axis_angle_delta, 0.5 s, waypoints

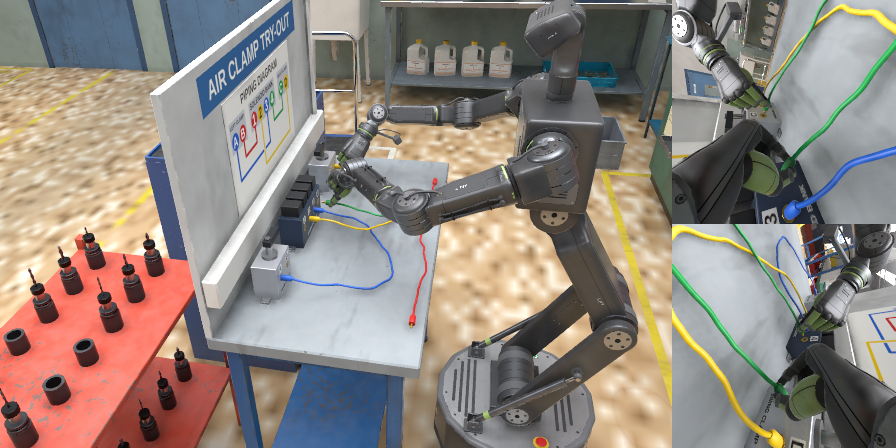R 623 -248 60, 55 0 -84, -1 100 0, 3, tips 15 34 124, 16 58 126, 6 45 62, -10 43 56, -22 42 51. L 622 -72 60, 56 0 -83, 0 100 0, 3, tips 16 -34 124, 16 -59 126, 7 -45 62, -11 -43 55, -22 -42 50. Base. Camera 222 1417 996, 21 -81 -55, -97 -23 -4

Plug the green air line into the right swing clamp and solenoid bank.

right position: 1.4 0.1 0.2; rotation: 0.03 -0.20 -0.98 3.0; gripper: 0.0; thumb: 0.2 1.4 -0.5; index: 0.3 -1.5 -0.6; middle: 0.0 0.0 0.0; ring: 0.0 0.0 0.0; little: 0.0 0.0 0.0
left position: 1.6 0.1 0.1; rotation: -0.31 0.60 0.73 1.1; gripper: 0.0; thumb: 0.2 -1.5 -0.5; index: 0.2 1.5 -0.5; middle: 0.0 0.0 0.1; ring: 0.1 0.0 0.1; little: 0.1 0.0 0.0
base: 0.0 0.0 0.0
